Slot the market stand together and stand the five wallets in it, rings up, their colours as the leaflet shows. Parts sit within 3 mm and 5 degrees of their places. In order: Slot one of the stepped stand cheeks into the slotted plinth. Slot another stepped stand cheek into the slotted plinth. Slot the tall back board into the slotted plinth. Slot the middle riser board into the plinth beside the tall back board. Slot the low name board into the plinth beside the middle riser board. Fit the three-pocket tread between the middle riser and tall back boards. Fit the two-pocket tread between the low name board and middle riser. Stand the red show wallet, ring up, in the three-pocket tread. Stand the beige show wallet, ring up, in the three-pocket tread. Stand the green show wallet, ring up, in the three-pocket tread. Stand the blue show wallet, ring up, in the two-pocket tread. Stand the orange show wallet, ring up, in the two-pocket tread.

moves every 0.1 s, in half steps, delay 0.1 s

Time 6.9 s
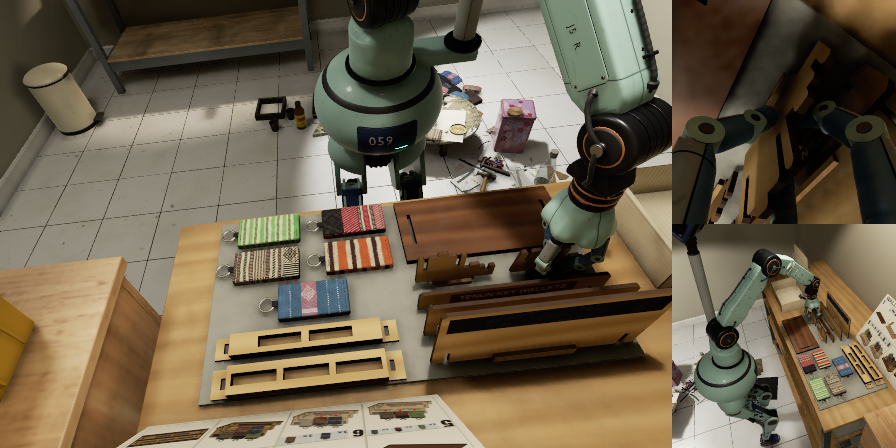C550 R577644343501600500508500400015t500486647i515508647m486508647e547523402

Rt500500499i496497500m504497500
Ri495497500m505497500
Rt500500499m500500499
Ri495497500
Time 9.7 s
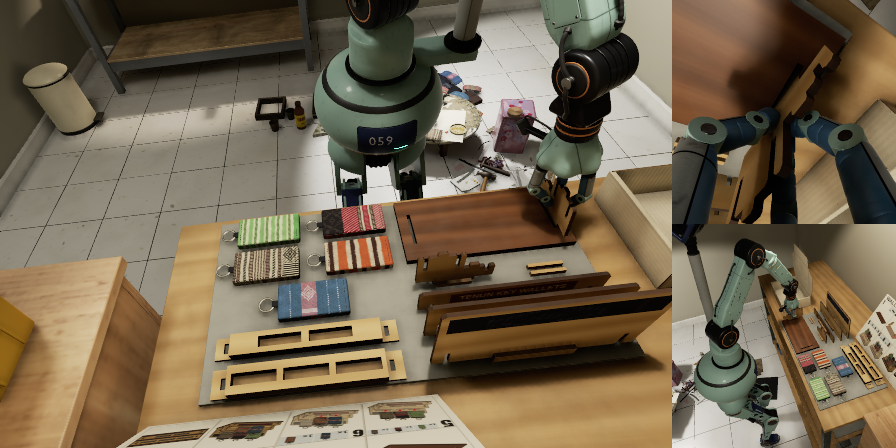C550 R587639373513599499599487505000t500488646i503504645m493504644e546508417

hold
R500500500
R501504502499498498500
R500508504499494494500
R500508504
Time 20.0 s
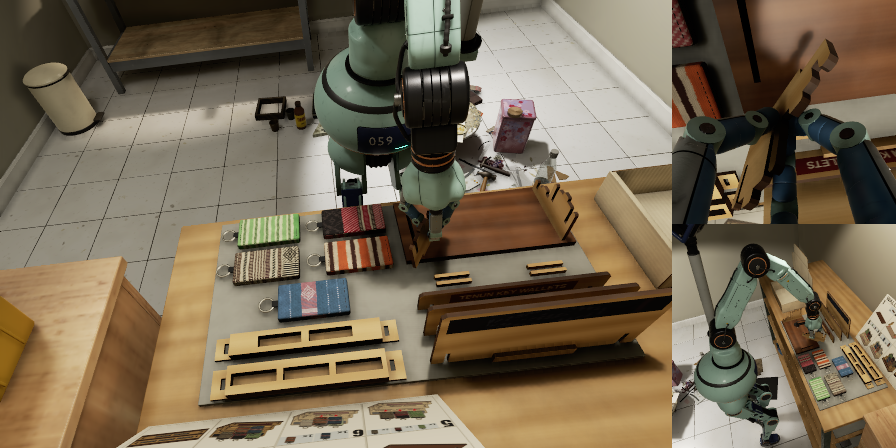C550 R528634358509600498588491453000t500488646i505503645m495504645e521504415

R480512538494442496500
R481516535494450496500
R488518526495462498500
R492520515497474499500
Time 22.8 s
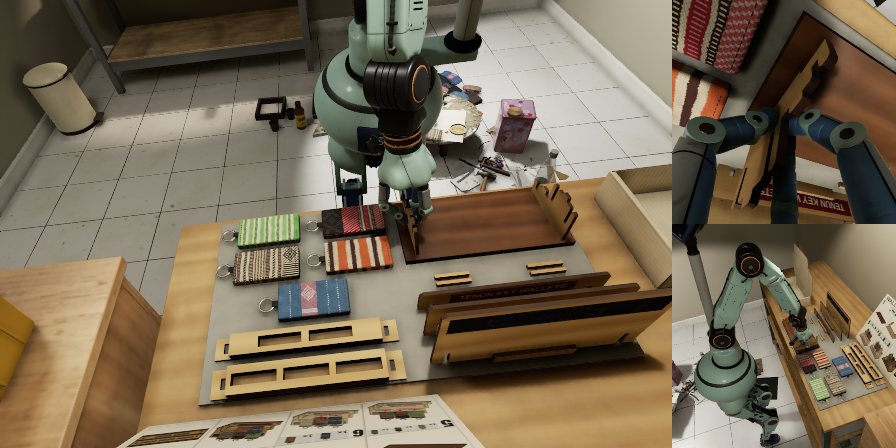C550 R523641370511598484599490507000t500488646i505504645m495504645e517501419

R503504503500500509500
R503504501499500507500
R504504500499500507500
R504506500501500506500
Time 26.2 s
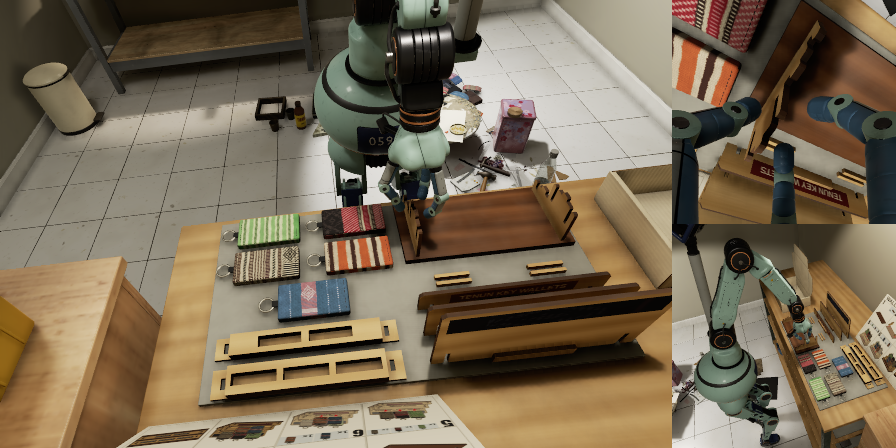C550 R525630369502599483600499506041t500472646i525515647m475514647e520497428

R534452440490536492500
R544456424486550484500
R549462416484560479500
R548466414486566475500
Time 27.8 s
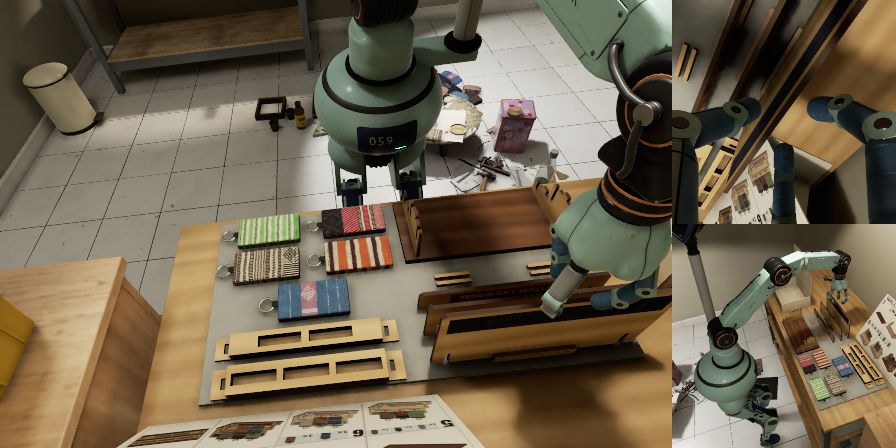C550 R559609309500600500509500400041t500472646i525515647m475514647e537530393

hold
hold
hold
R501514497t500504500i495497500m504498500
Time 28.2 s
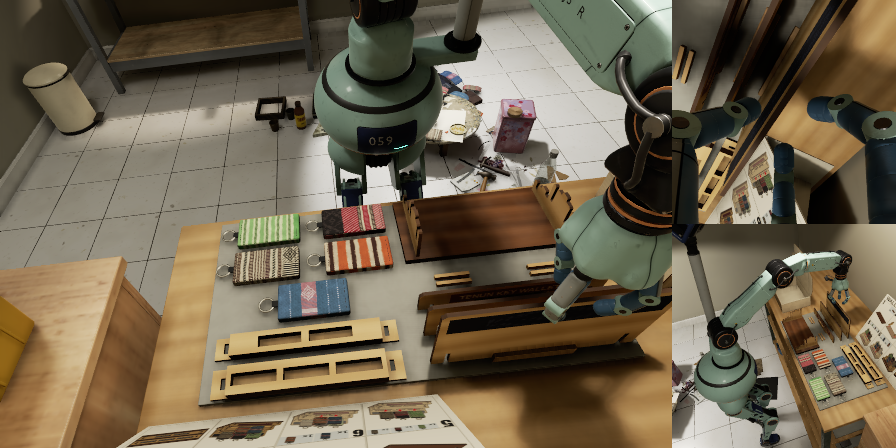C550 R560610308500600500508500400041t500472646i525515647m475514647e538533391

R500530496499502498500
R498542496t500504500m504497500
R497546499t500504501i495497500m505497500
R501548502t500504501i495497500
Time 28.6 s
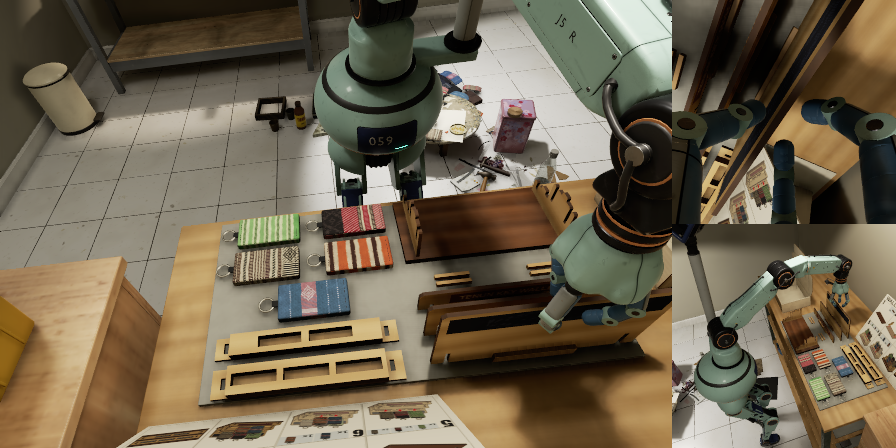C550 R560617307501600500507500400032t500476646i520512647m479512647e538535390

R501546502t500505500i495497500m505498500
R500536500t500506500i495497500m505497500
R500524500t500506500i495497500m505497500
R500512500t500505500i495497500m505497500
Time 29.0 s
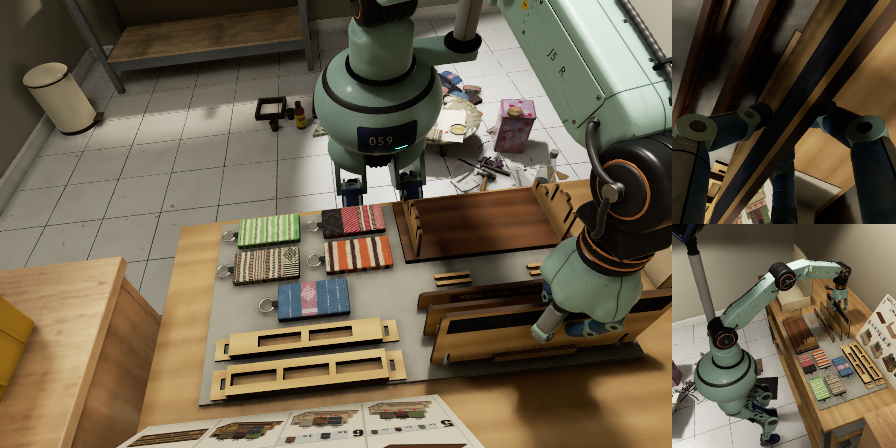C550 R560626308501600500507500400019t500482647i515509647m485509647e538538389

Rt500506500i495497500m505497500
Rt500506500i495497500m505497500
Rt500501500i495497500m505497500
Ri494496499m501499499
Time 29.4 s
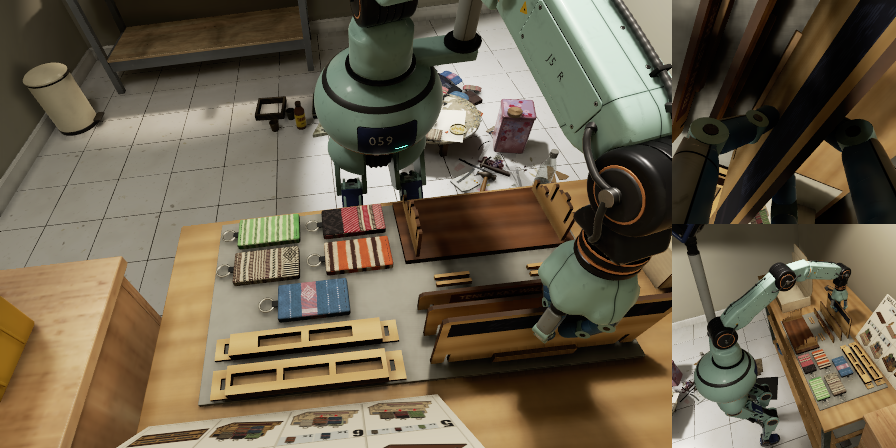C550 R560627308501600500508500400009t500487648i510506648m489507647e538538388

Rt500504498i497497498m502498498
Rt500515493i487491491m513492491
Rt500524486i476485479m525485481
Rt500529481i470481471m531481473
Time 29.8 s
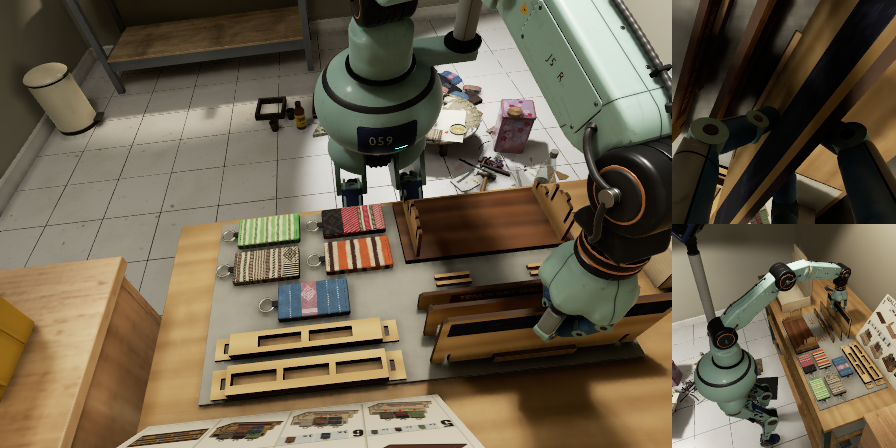C550 R560627308501600500508500400003t500488647i506505646m493505645e538538388

Rm528482475
Rm528482474
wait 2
R500484500
R500466500
R499446503
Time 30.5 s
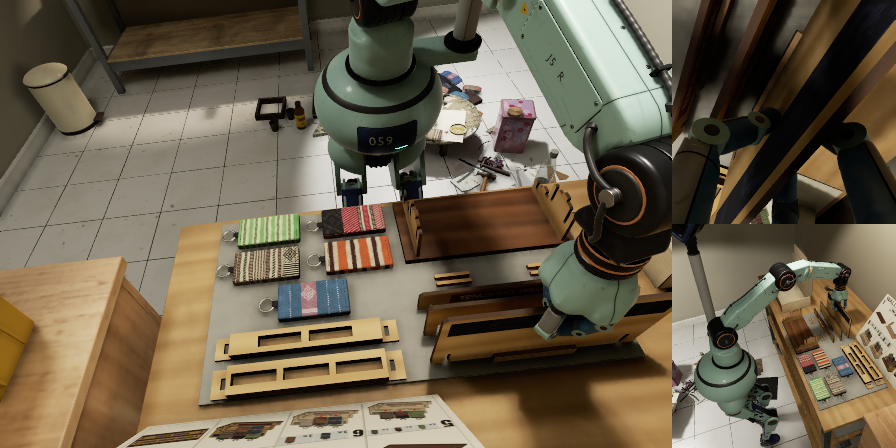C550 R560626308501600500507500400001t500489646i505505646m495505645e538538389

R500428509
R499414522
R498408538501498502500
R497416561
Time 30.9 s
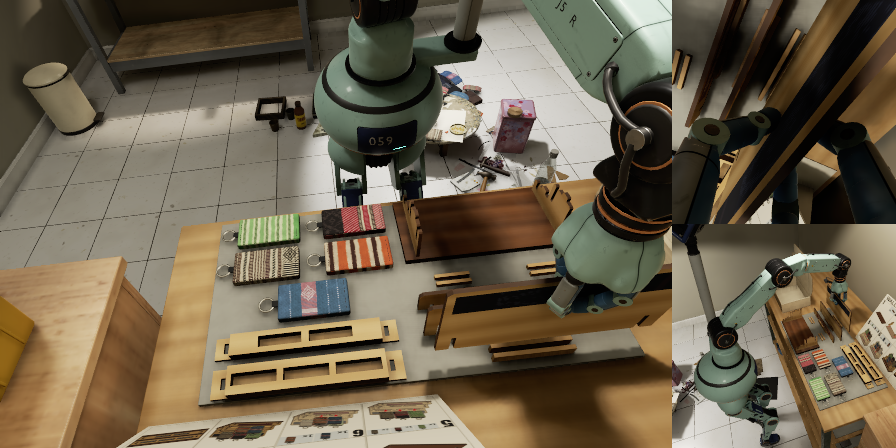C550 R560611310501600500507500400000t500489646i505505646m495505645e537530393

R496434581503498501500
R494458596
R492478605
R493496609503498501500
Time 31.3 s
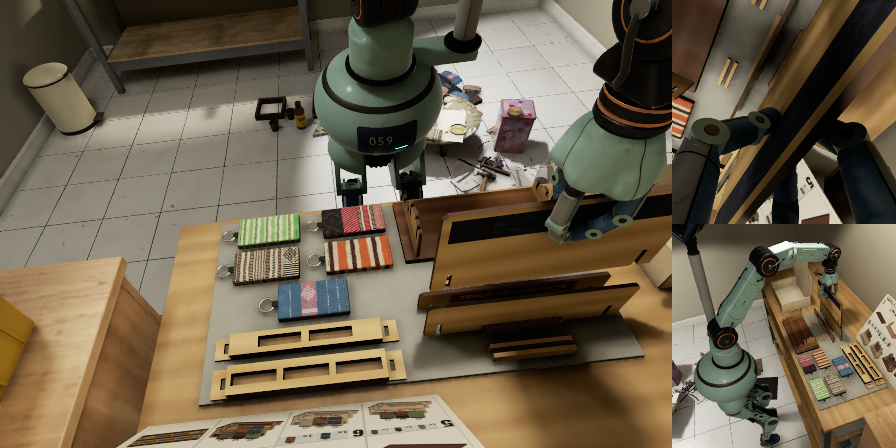C550 R559597323500600500509500400000t500489646i505505646m495505645e534512407

R494510606504498500500
R494526597
R494534582
R495532555
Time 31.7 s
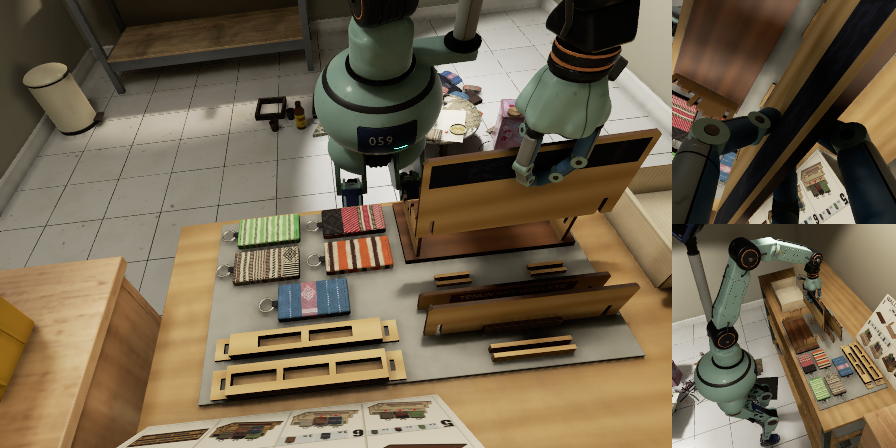C550 R557598349500600501510501401000t500489646i505505645m495505645e530500424

R497528532503498501500
R500516513
hold
hold
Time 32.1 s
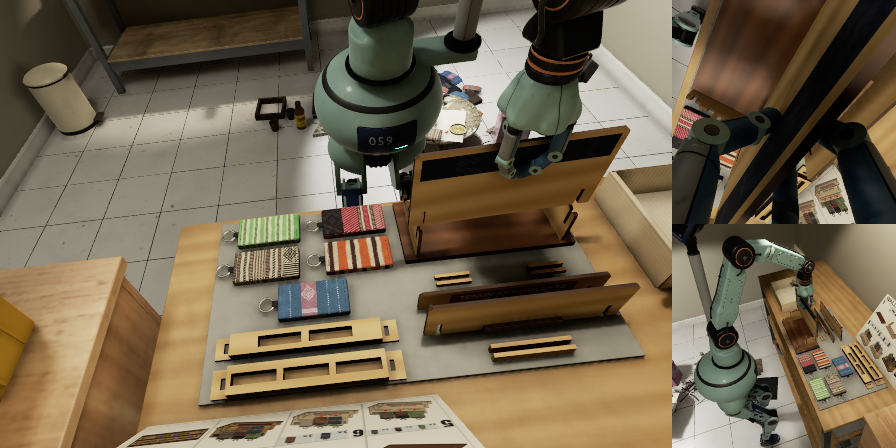C550 R556604358499600502511502401000t500489646i505505645m495505645e530498428

R499500498500506500500
R498502496500510500500
R498504496
R499506498500502500500
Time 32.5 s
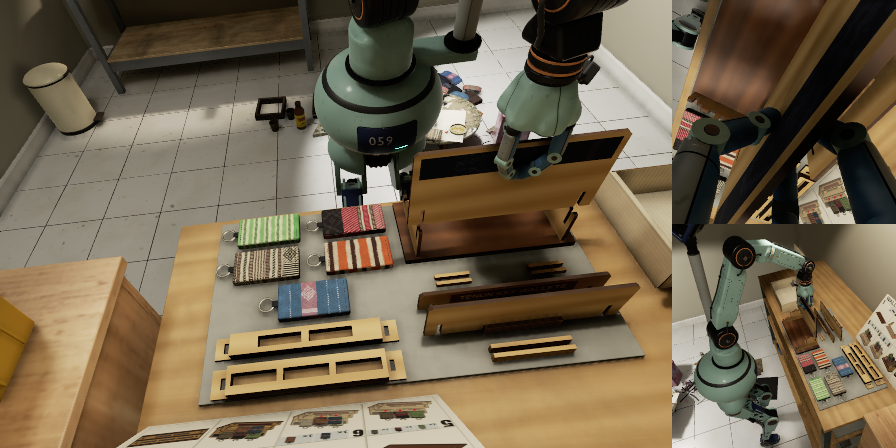C550 R556604358499600502507502400000t500489646i505505645m495505645e530498427

R500508500
R500508500
R500510500
R500514500
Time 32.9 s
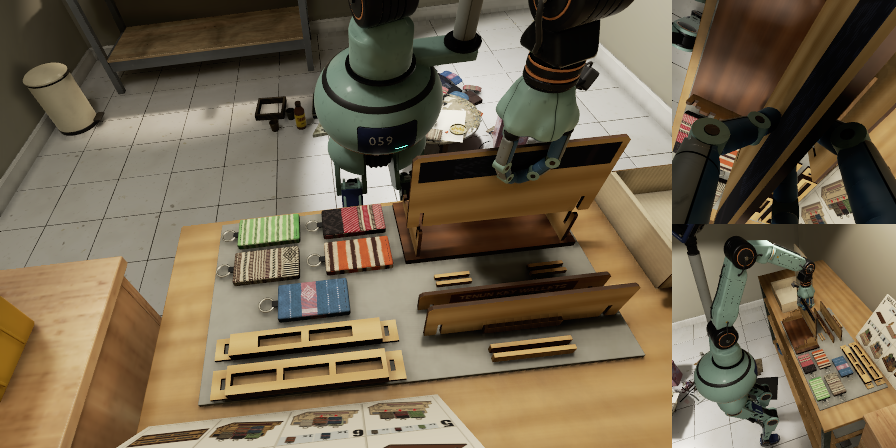C550 R556606357499600502506502400000t500489646i505505645m495505645e530498426

R500518500
R500522500
R500524500
R498526501
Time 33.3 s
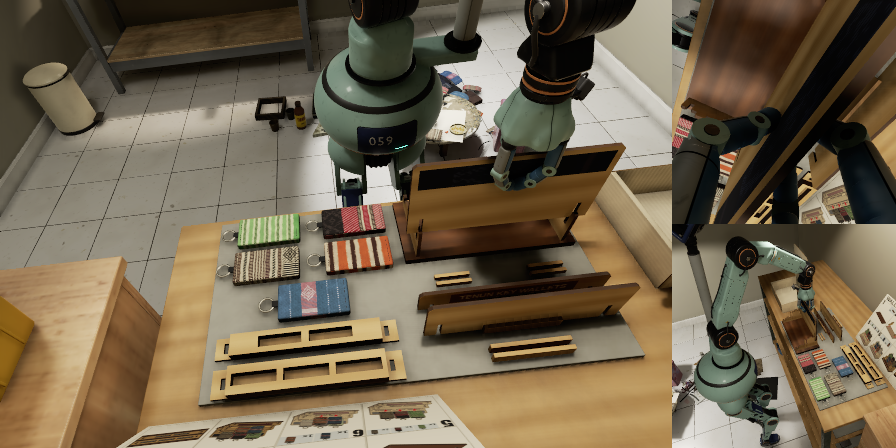C550 R556610357499600502506502400000t500489646i505505645m495505645e531499425

R500520500
R500514500
R500514500
R500516500
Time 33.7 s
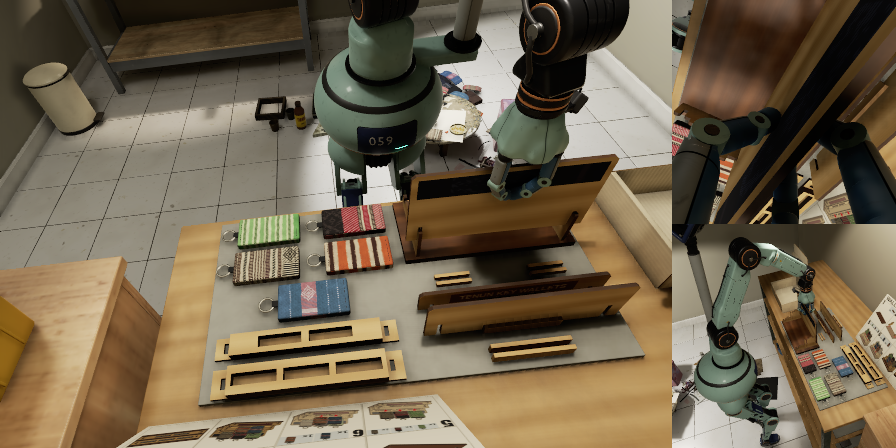C550 R556615357499600502506502400000t500489646i505505645m495505645e531501422

R500518500
R500520500
R500522500
R500520500
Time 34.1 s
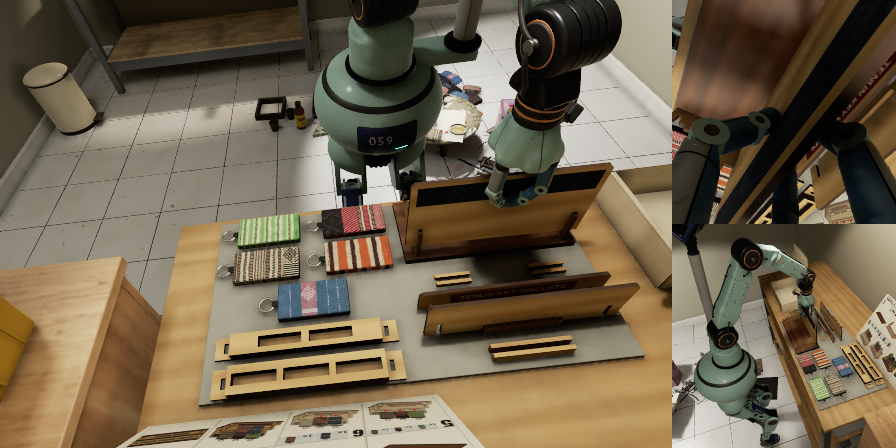C550 R556619357499600502506502400000t500489646i505505645m495505645e532502420

R500516500
R500512500
R500508500
R500506500
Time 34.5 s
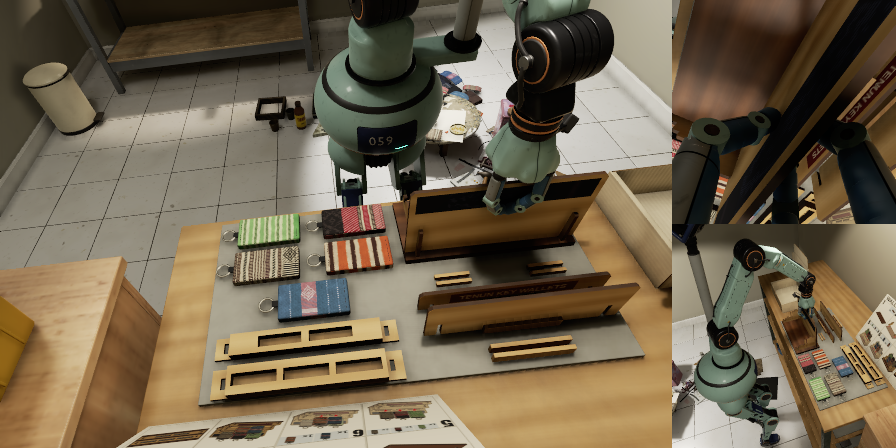C550 R556623357499600502506502400000t500489646i505505645m495505645e533504418

hold
hold
R502504499t500515492i484490488m515490489
R501504497t500500501i499500500m501500500
Rt500498500i502501500m498501500
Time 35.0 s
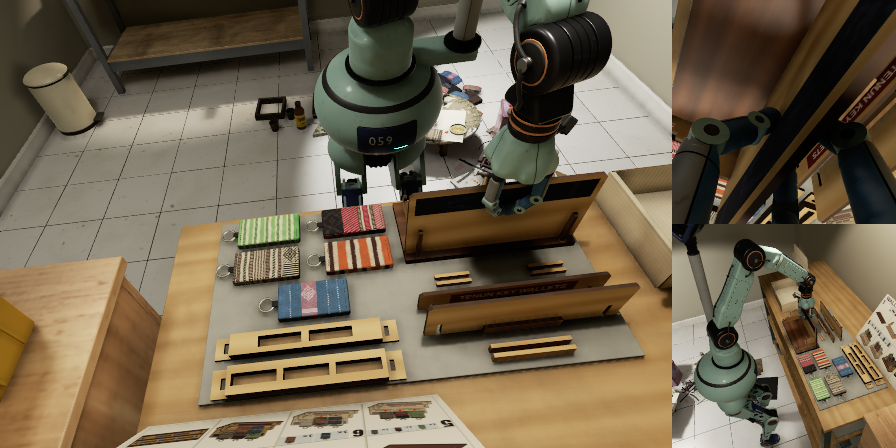C550 R556624357500600502506502400001t500489647i505505646m495505645e533504418

R501504497t500496500i503502500m497502500
Rt500491499i510505500m491504500
Rt500488499i511505500m489505501
Rt500491499i510504500m490504501
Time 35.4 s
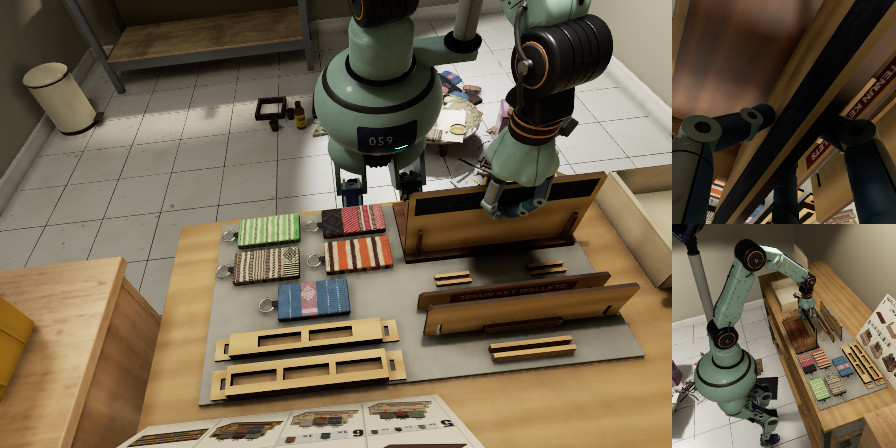C550 R556624357499600502506502400010t500483647i509507646m491507645e533504418

Rt500498500i506502501
R500496500t500498500i506503501m494503501
R500482500t500499500
R500466500
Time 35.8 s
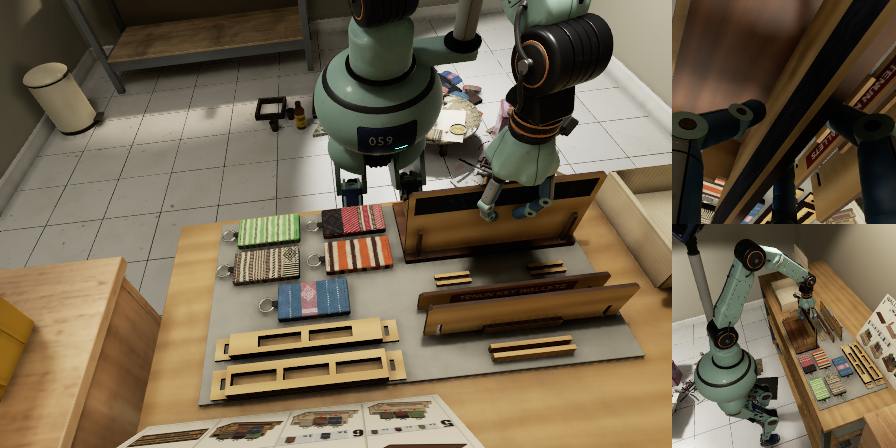C550 R556623357499600502506502400032t500475647i520512647m480512646e533504418

R500454500
R500448500m499500500
R501442493
R502442481
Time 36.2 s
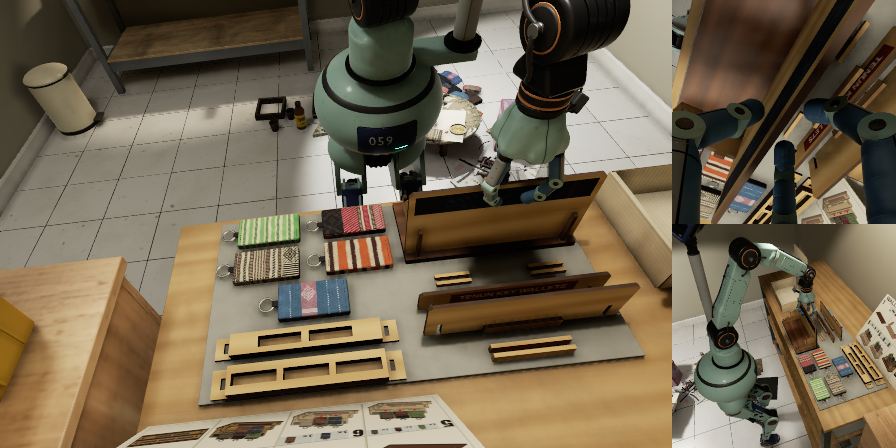C550 R556613357500600502506502400036t500474646i522513647m478513647e531501422

R503474446500500500500
R505514412
R507546396500498500500
R507560397497498499500
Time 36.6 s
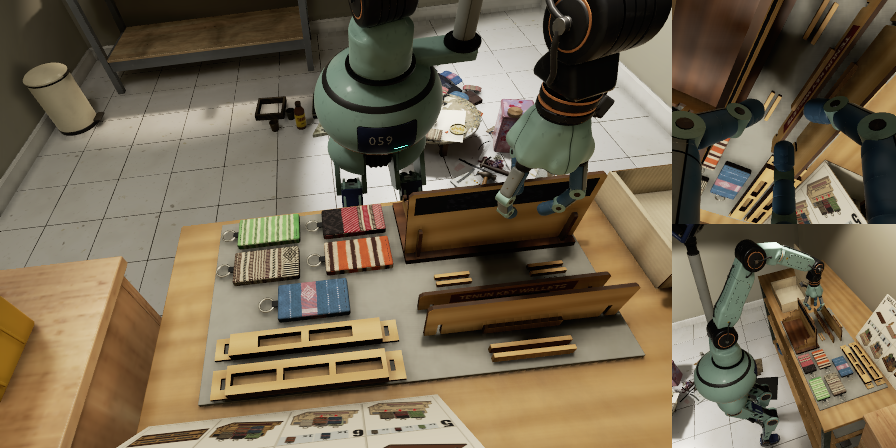C550 R557610343500600502506502400036t500474646i522513647m478513647e532504417

R507564406
R507560415
R505546436496498500500
R503532454
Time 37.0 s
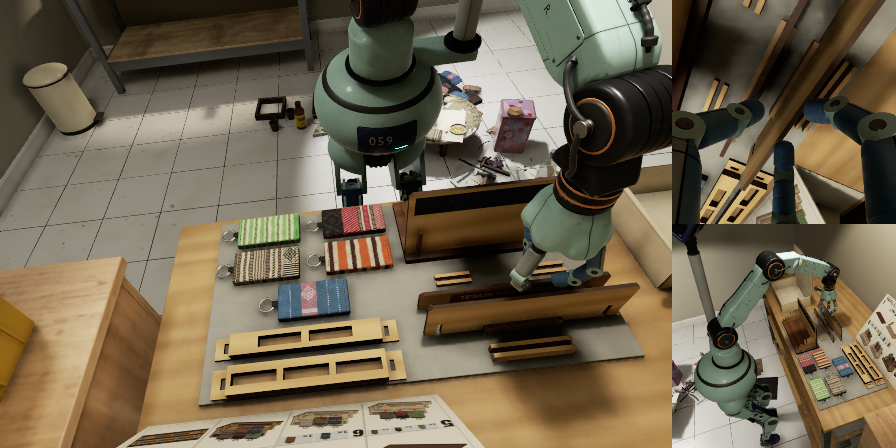C550 R559623323500600502507502400036t500474646i522513647m478513647e536521399

R501516478
hold
hold
hold
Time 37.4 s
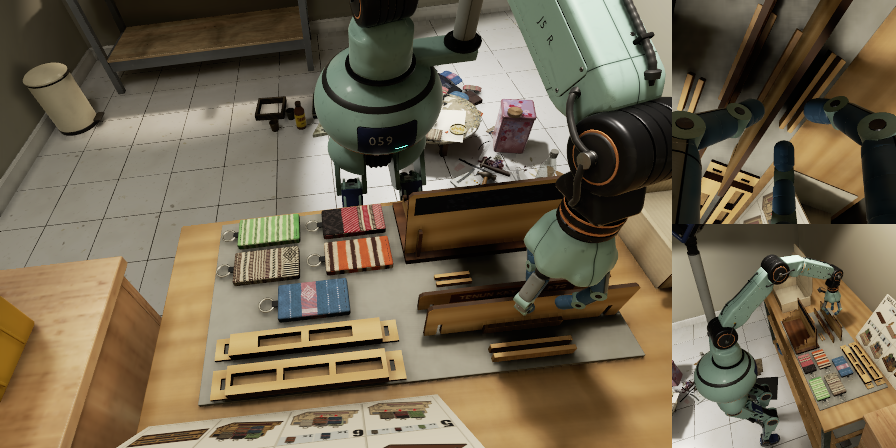C550 R559626319500600500508500400036t500474646i522513647m478513647e537527395

R501512502t500504500i495497500m504497500
R501524502
R500532504t500504500i495497500m504497500
R499534503t500504500i495497499m505498500
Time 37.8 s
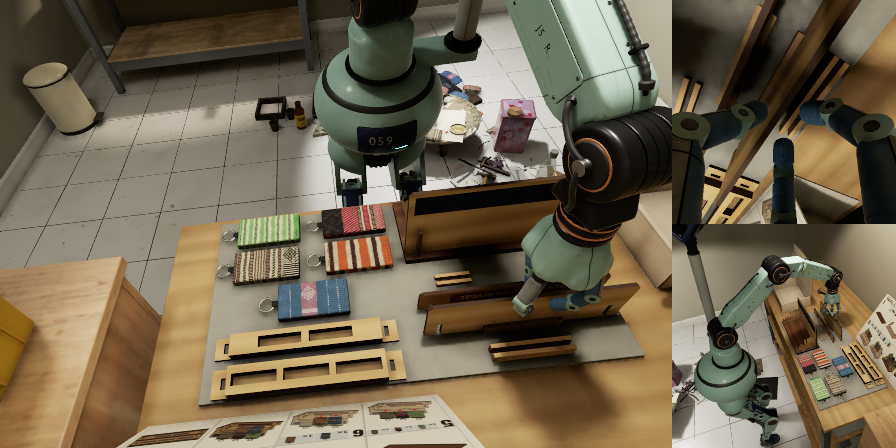C550 R559629319500600500508500400030t500477646i519512647m480511647e537528395

R501532502t500504500i495497499m505498500
R500524500t500504500i495497500m505498500
R500512500t500504500i496497500m505497500
Rt500504500i496497500m505497500
